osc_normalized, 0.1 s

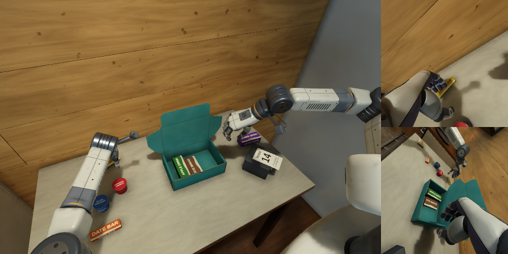R 514 -95 211, 22 -7 -97, 37 93 1, 25, tips 15 27 124, 21 67 125, 4 67 125, -13 68 122, -27 69 110. L 702 362 99, 0 0 -100, -99 -15 0, 51, tips 15 -14 124, 21 -80 125, 4 -80 126, -12 -81 122, -28 -82 109. Base. Camera 100 296 743, 68 -32 -66, -43 -90 0

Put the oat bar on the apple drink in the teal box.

[0.000, 0.000, 0.000, 0.000, 0.000, 0.000, 0.48, 0.000, 0.000, 0.000, 0.000, 0.000, 0.000, 0.000, 0.000, 0.000, 0.000, 0.000, 0.000, 0.000, 0.000, 0.000, 0.113, 0.050, -0.045, -0.003, -0.005, 0.108, -0.07, 0.000, 0.000, 0.000, 0.000, 0.000, 0.000, 0.000, 0.000, 0.000, 0.000, 0.000, 0.000, 0.000, 0.000, 0.000, 0.000, 0.000, 0.000]
